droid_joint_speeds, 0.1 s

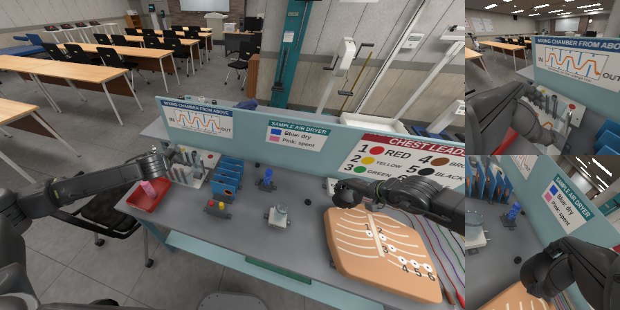R joints 100 89 -121 118 -115 36 -156, 447 -362 194, 0 0 -100, 96 27 0, 48, tips 12 9 105, 18 69 105, 4 70 106, -11 63 102, -23 65 92. L joints 62 63 -82 114 20 -57 130, 572 245 213, 44 -45 -77, -72 -69 0, 56, tips 12 -5 105, 20 -73 105, 6 -74 105, -9 -34 56, -18 -33 50. Torso joints 839. Base. Camera 134 6 692, 71 5 -71, 7 -100 0

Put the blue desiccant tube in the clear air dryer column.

[0.00, 0.00, 0.00, 0.00, 0.00, 0.00, 0.00, 0.59, 0.000, 0.000, 0.000, 0.000, 0.000, 0.000, 0.000, 0.000, 0.000, 0.000, 0.000, 0.000, 0.000, 0.000, 0.000, 0.12, -0.49, -0.06, -0.12, 0.11, -0.05, -0.18, 0.30, 0.000, 0.000, 0.000, 0.000, 0.000, 0.000, 0.000, 0.000, 0.000, 0.000, 0.000, 0.000, 0.000, 0.000, 0.000, 0.001, 0.000, 0.000, 0.00]
